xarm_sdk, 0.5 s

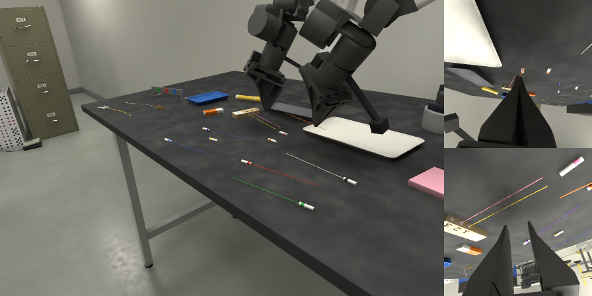R 311 -279 906, 42 -21 -89, 46 89 1, 24. L 306 -105 907, -4 -66 -75, 100 -7 1, 0. Camera 767 356 1142, -40 -82 -41, -88 47 -8
right.set_servo_cartesian([310.8, -278.9, 905.6, 179.4, 27.6, 152.1])
right.set_gripper_position(278)
left.set_servo_cartesian([305.9, -105.2, 907.5, 179.3, 41.0, 85.5])
left.set_gripper_position(0)

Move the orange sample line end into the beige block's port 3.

right.set_servo_cartesian([291.4, -342.7, 903.3, 178.8, 29.2, 189.2])
left.set_servo_cartesian([295.0, -175.6, 906.9, 179.3, 41.1, 84.9])
